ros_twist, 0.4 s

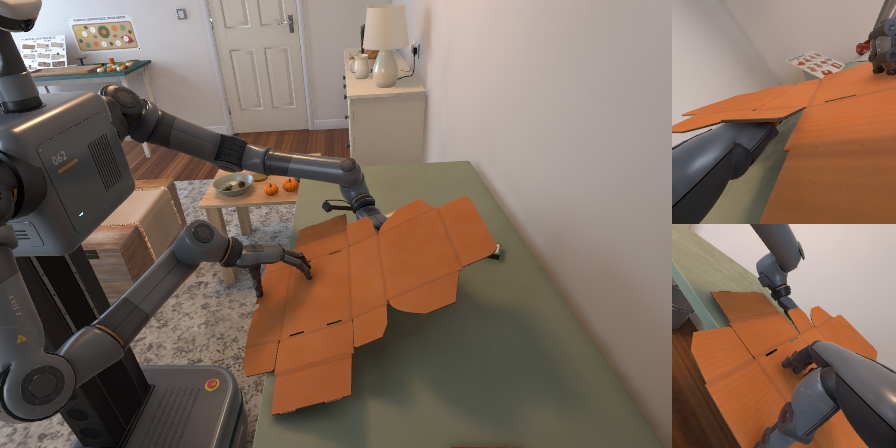R 472 5 800, 29 2 -96, 87 40 28, 96, tips 18 -11 122, 29 104 124, 6 109 123, -18 107 121. L 699 109 783, 18 -46 -87, -40 77 -50, 27, tips 56 -104 74, 33 -142 96, 6 -152 102, -22 -144 97. Base. Camera 674 -713 1406, -8 84 -53, 100 5 -6

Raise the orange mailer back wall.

right_twist: {linear: {x: 0.007, y: -0.001, z: -0.002}, angular: {x: -0.07, y: 0.63, z: 0.00}}
right_gripper: {position: 0.096}
right_thumb: {thumb_x: -0.004, thumb_y: -0.005, thumb_z: -0.003}
right_index: {index_x: 0.000, index_y: 0.000, index_z: 0.000}
right_middle: {middle_x: 0.000, middle_y: -0.003, middle_z: 0.001}
right_ring: {ring_x: 0.000, ring_y: 0.000, ring_z: 0.000}
left_twist: {linear: {x: -0.007, y: 0.003, z: -0.017}, angular: {x: 0.03, y: -0.09, z: 0.00}}
left_gripper: {position: 0.027}
left_thumb: {thumb_x: 0.003, thumb_y: 0.000, thumb_z: 0.001}
left_index: {index_x: 0.000, index_y: 0.000, index_z: 0.000}
left_middle: {middle_x: 0.000, middle_y: 0.000, middle_z: 0.000}
left_ring: {ring_x: 0.000, ring_y: 0.000, ring_z: 0.000}
cmd_vel: {linear: {x: 0.000, y: 0.000}, angular: {z: 0.000}}
